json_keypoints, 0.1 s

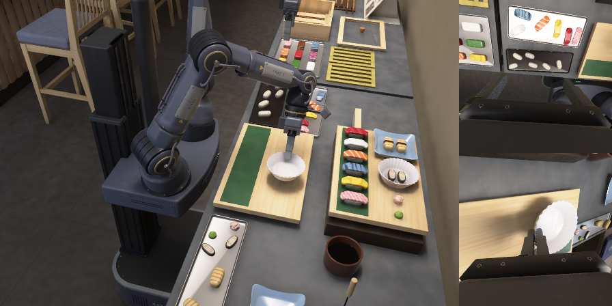R 435 -70 947, 0 -48 -88, 0 -88 48, 4. L 354 373 1149, 0 0 -100, 0 -100 0, 110. Base. Camera 477 -1025 1753, -17 74 -65, 97 25 2
{"right": {"points": [435.9, -12.6, 1052.4, 435.4, -59.6, 941.4, 435.3, -80.9, 953.0]}, "left": {"points": [354.1, 372.9, 1268.7, 353.9, 307.7, 1148.8, 353.9, 437.7, 1148.6]}, "base": [0.0, 0.0, 0.000]}

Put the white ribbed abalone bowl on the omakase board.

{"right": {"points": [431.4, 18.0, 1038.9, 430.9, -30.8, 928.8, 430.8, -48.4, 938.4]}, "left": {"points": [354.0, 372.8, 1268.6, 353.9, 307.7, 1148.6, 353.9, 437.7, 1148.5]}}
